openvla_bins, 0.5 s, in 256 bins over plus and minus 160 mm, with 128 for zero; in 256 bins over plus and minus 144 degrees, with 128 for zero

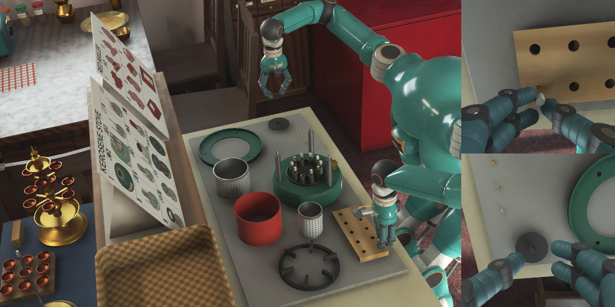R 155 -213 2005, 10 79 60, -98 20 -9, 25, tips 0 -22 146, 12 20 147, -12 20 147. L 416 236 1595, 12 79 60, -11 -59 80, 2, tips 0 11 146, 12 -10 148, -12 -6 147. Base. Camera 1245, -11 -79 -60

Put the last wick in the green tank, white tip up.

128 128 128 128 128 128 51 128 128 128 128 128 128 128 128 128 124 106 113 128 129 129 0 128 125 127 128 131 127 128 127 128 128 128 128
